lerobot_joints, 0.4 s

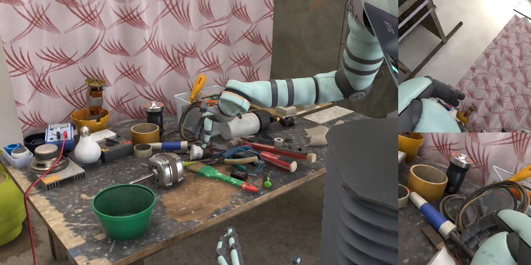R joints 14 43 4 104 162 76 -106, 526 -478 53, 33 11 -94, 36 -93 2, 49, tips 12 8 105, 17 70 106, 3 70 105. L joints 16 56 -46 106 2 58 74, 360 122 163, -14 -98 12, -96 10 -27, 81, tips 13 10 103, 18 -89 104, 3 -89 105. Torso joints 15. Camera 384 619 550, 12 -91 -39, -99 -13 0
{"right_j1.pos": 13.8, "right_j2.pos": 43.2, "right_j3.pos": 4.0, "right_j4.pos": 103.6, "right_j5.pos": 162.0, "right_j6.pos": 76.1, "right_j7.pos": -105.8, "right_grip.pos": 61, "right_thumb_x.pos": 12.2, "right_thumb_y.pos": 8.4, "right_thumb_z.pos": 104.6, "right_index_x.pos": 17.4, "right_index_y.pos": 70.2, "right_index_z.pos": 105.6, "right_middle_x.pos": 3.0, "right_middle_y.pos": 70.2, "right_middle_z.pos": 104.9, "left_j1.pos": 16.0, "left_j2.pos": 56.4, "left_j3.pos": -46.4, "left_j4.pos": 106.0, "left_j5.pos": 1.8, "left_j6.pos": 57.8, "left_j7.pos": 73.9, "left_grip.pos": 100, "left_thumb_x.pos": 12.7, "left_thumb_y.pos": 10.3, "left_thumb_z.pos": 103.3, "left_index_x.pos": 17.8, "left_index_y.pos": -89.0, "left_index_z.pos": 104.3, "left_middle_x.pos": 3.4, "left_middle_y.pos": -89.5, "left_middle_z.pos": 105.3, "t1.pos": 15.5}

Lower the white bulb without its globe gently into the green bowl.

{"right_j1.pos": 16.5, "right_j2.pos": 40.2, "right_j3.pos": 2.2, "right_j4.pos": 97.2, "right_j5.pos": 160.4, "right_j6.pos": 71.0, "right_j7.pos": -103.9, "right_grip.pos": 61, "right_thumb_x.pos": 12.3, "right_thumb_y.pos": 8.3, "right_thumb_z.pos": 104.6, "right_index_x.pos": 17.3, "right_index_y.pos": 71.1, "right_index_z.pos": 106.0, "right_middle_x.pos": 3.0, "right_middle_y.pos": 70.4, "right_middle_z.pos": 104.9, "left_j1.pos": 16.0, "left_j2.pos": 56.4, "left_j3.pos": -46.4, "left_j4.pos": 106.0, "left_j5.pos": 1.8, "left_j6.pos": 57.8, "left_j7.pos": 73.9, "left_grip.pos": 100, "left_thumb_x.pos": 12.7, "left_thumb_y.pos": 10.2, "left_thumb_z.pos": 103.3, "left_index_x.pos": 17.8, "left_index_y.pos": -89.0, "left_index_z.pos": 104.3, "left_middle_x.pos": 3.4, "left_middle_y.pos": -89.4, "left_middle_z.pos": 105.3, "t1.pos": 15.5}
